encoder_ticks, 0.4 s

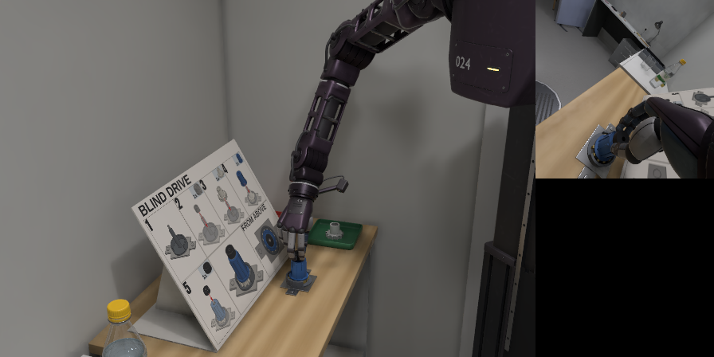R joints -11 70 -52 85 -10 14 47, 240 -344 72, 2 0 -100, 70 72 1, 16, tips 12 22 105, 20 49 105, 4 53 105, -8 35 48, -18 35 43. Torso joints 903. Base. Camera 728 666 674, -36 -86 -36, -92 39 -2
1924,2839,1457,3017,1936,2210,2587,16,12,22,105,20,49,105,4,53,105,-8,35,48,-18,35,43,903,0,0,2048

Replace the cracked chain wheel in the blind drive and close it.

2245,2803,1214,2868,1506,2577,2603,2,13,48,95,19,43,102,5,43,100,-9,36,46,-18,36,43,902,0,0,2048
